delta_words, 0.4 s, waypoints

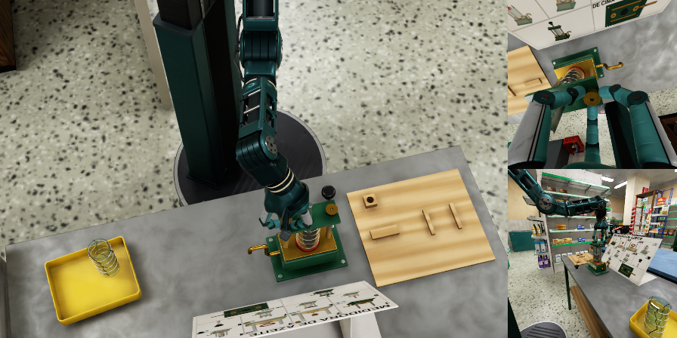R 17 1443 665, -1 100 0, -84 -1 55, 25, tips 0 -21 151, 18 10 151, -18 11 152. Base. Camera 1668, -3 88 48, 100 4 0

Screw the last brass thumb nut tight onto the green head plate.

R right 1 up 1 ccw 26 tipright 1 close 7t500504498i493496497m507496497 B500500500
